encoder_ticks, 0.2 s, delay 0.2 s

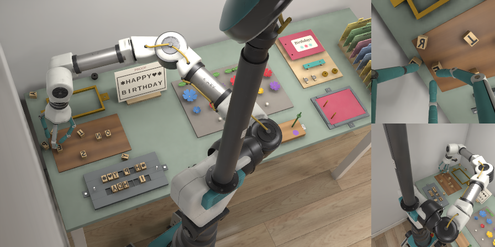R joints 105 -3 -109 65 -64 68 44, 528 240 64, -6 20 -98, -95 -31 -1, 30, tips 0 -38 200, 11 7 200, -12 7 199. Torso joints 289. Base. Camera -262 499 1572, 34 -39 -86, -61 -79 11
3239,2009,812,2790,1315,2826,2551,30,0,-38,200,11,7,200,-12,7,199,289,0,0,2048

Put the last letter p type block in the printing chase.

3211,1948,808,2673,1327,2843,2523,30,0,-38,200,12,7,200,-11,6,199,289,0,0,2048
